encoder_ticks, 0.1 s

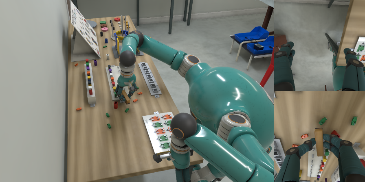R joints 139 67 -73 112 -71 104 -116, 472 -147 862, 3 -12 -99, 98 21 1, 14, tips 0 -16 146, 12 15 147, -12 16 146. L joints 135 110 -64 119 -60 112 -44, 388 361 914, -1 0 -100, 0 -100 0, 126, tips 0 75 145, 12 -74 147, -12 -74 147. Torso joints 230. Base. Camera 608 800 1640, -16 -77 -61, -98 20 0
3629,2815,1214,3317,1237,3233,734,14,0,-16,146,12,15,147,-12,16,146,3584,3302,1317,3397,1361,3318,1545,126,0,75,145,12,-74,147,-12,-74,147,230,0,0,2048

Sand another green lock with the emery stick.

3626,2811,1216,3304,1228,3238,705,0,0,9,134,12,-7,137,-12,-3,138,3585,3302,1317,3397,1361,3318,1545,126,0,75,145,12,-74,147,-12,-74,147,230,0,0,2048
